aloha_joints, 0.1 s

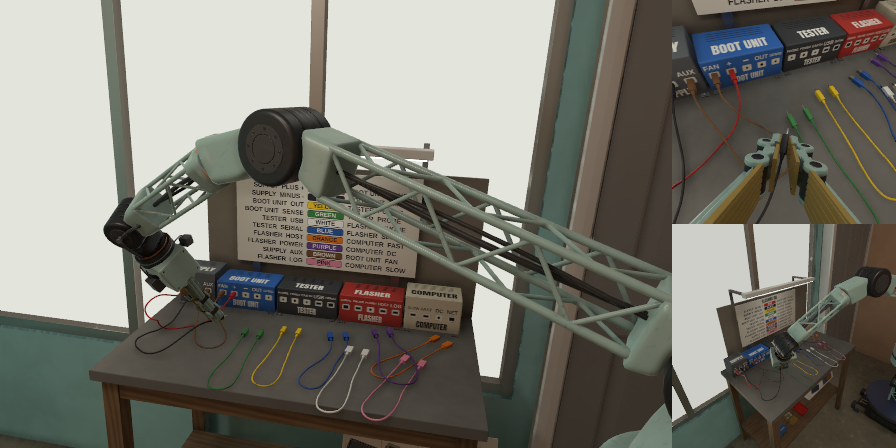R joints 22 70 53 143 -70 -64, 893 -558 93, -31 -48 -82, -85 52 2, 11. Torso joints 149. Camera 386 554 694, 16 -94 -28, -98 -18 4
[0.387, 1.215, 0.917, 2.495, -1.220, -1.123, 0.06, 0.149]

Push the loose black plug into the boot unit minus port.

[0.421, 1.176, 1.015, 2.417, -1.061, -1.202, 0.00, 0.149]
